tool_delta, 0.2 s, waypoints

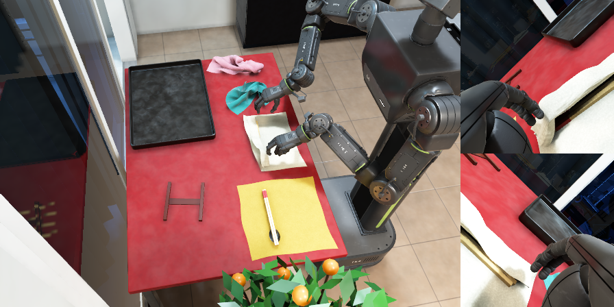R 149 1105 1024, -21 98 -4, -96 -21 -16, 46, tips 13 10 104, 20 68 105, 6 68 105, -8 34 56, -18 33 50. L 181 1104 818, -21 98 -3, 96 22 15, 46, tips 13 -10 104, 20 -69 106, 5 -69 105, -8 -34 55, -18 -33 50. Base. Camera 1161, 1 81 59, 100 -1 0

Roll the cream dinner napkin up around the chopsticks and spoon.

R500499501499500500501t500500500i500500500m500500500l499500500 L500501500501500500499t500500500m500500500r500500500l501500499 B500500500
